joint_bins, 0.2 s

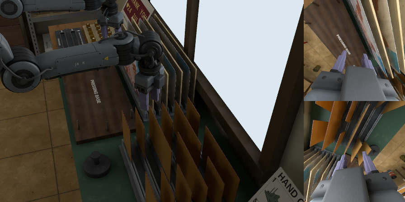R joints 23 -3 -9 70 20 -93 42, 559 -188 281, 0 0 -100, -78 -63 0, 50. L joints 18 1 -2 75 23 -93 31, 531 267 265, 0 0 -100, 79 -61 0, 49. Torso joints 756. Base. Camera 305 -1046 1021, 23 74 -64, 96 -29 0

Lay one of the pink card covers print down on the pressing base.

133 127 131 118 140 134 143 118 140 125 131 109 139 135 144 114 128 128 128 128
